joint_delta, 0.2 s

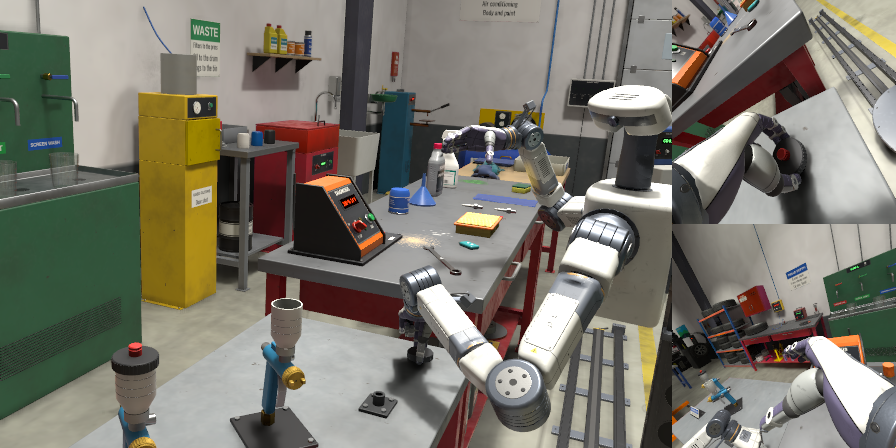R joints 66 50 -24 126 85 -58 74, 452 -77 470, -1 90 -43, 94 16 31, 96, tips 15 -12 123, 21 106 124, 4 106 125, -13 107 122, -28 104 102. L joints 10 50 -14 123 73 -77 -31, 416 218 31, 1 0 -100, -39 92 0, 52, tips 15 -13 124, 24 -79 125, 6 -79 125, -9 -41 57, -21 -40 52. Torso joints 609. Base. Camera -90 1501 654, 49 -84 -24, -86 -51 5

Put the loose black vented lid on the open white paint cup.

R502499499500499499501500 L479535577537508496560485t501478496i499512498m500511497r499499499l500500499 B500500500
